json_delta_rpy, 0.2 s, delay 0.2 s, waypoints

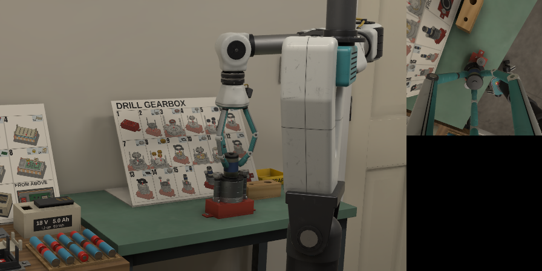R 278 -409 138, -1 -5 -100, -71 70 -2, 32, tips 0 -22 199, 20 11 199, -20 11 199. Base. Camera -153 1188 500, 30 -94 -18, -95 -31 4

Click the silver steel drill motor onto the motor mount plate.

{"arm": {"position": {"x": 0.0, "y": -2.1, "z": 0.7}, "rotation": {"roll": 2.1, "pitch": -0.3, "yaw": 0.0}, "grip": 0.10, "thumb": {"thumb_x": 0.0, "thumb_y": 12.7, "thumb_z": -3.8}, "index": {"index_x": -18.2, "index_y": -10.1, "index_z": -6.4}, "middle": {"middle_x": 17.8, "middle_y": -9.9, "middle_z": -6.1}}, "base": {"forward": 0.0, "left": -0.4, "turn_left": 0.0}}
